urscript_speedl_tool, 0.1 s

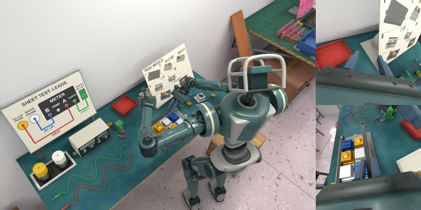R 142 1262 1021, -56 64 -52, -69 0 73, 16. L -22 1223 1075, -7 57 82, 99 -2 10, 53. Base. Camera 1362, 3 77 64, 100 -4 0

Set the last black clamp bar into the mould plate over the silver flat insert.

speedl(in_tool([-0.038, -0.014, 0.034, 0.00, 0.00, 0.00]), a=5) # right
rq_move(255) # right
speedl(in_tool([0.000, 0.000, 0.000, 0.00, 0.00, 0.00]), a=5) # left
rq_move(131) # left
set_base([0.000, 0.000, 0.00])
